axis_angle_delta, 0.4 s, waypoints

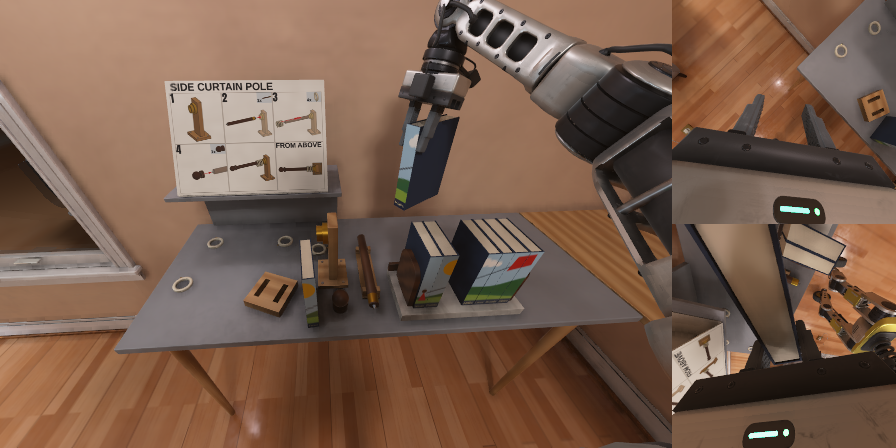R 536 -318 1201, -8 25 -96, -95 -31 0, 33. L 341 397 1105, 47 17 -87, 34 -94 0, 54. Base. Head -17 37. Camera 122 -26 1358, 76 -24 -60, -30 -96 0

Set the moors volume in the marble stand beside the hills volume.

right position: 0.1 0.0 0.1; rotation: -0.98 -0.20 0.08 0.5; gripper: 2.2
left position: 0.1 0.0 -0.1; rotation: -0.25 0.97 0.02 0.1
base: -3.8 0.0 0.0
